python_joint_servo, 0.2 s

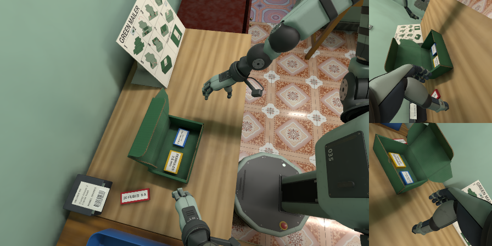R joints 162 29 14 131 21 4 -23, 456 -203 954, 0 0 -100, 98 21 0, 70, tips 13 -2 105, 18 80 106, 3 80 105, -10 81 102. L joints 141 49 36 119 27 -6 -92, 494 190 933, 27 14 -95, -43 90 0, 70, tips 13 2 105, 18 -80 105, 3 -81 105, -11 -81 102. Torso joints 657. Base. Camera 459 152 1510, 15 -37 -92, -97 -22 -7
right.servo_j([2.823, 0.499, 0.243, 2.289, 0.358, 0.068, -0.397])
right.gripper.move(0.070)
right.move_thumb(0.013, -0.002, 0.105)
right.move_index(0.018, 0.080, 0.106)
right.move_middle(0.003, 0.080, 0.105)
right.move_ring(-0.010, 0.081, 0.102)
left.servo_j([2.463, 0.862, 0.633, 2.078, 0.478, -0.101, -1.602])
left.gripper.move(0.070)
left.move_thumb(0.013, 0.002, 0.105)
left.move_index(0.018, -0.080, 0.105)
left.move_middle(0.003, -0.081, 0.105)
left.move_ring(-0.011, -0.081, 0.102)
torso.move(0.657)
base.move(0.000, 0.000, 0.000)

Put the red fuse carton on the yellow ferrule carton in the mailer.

right.servo_j([2.826, 0.506, 0.237, 2.289, 0.357, 0.068, -0.404])
left.servo_j([2.463, 0.857, 0.636, 2.081, 0.480, -0.098, -1.596])
left.move_index(0.018, -0.081, 0.105)
left.move_middle(0.004, -0.081, 0.105)
base.move(-0.001, 0.030, -0.062)
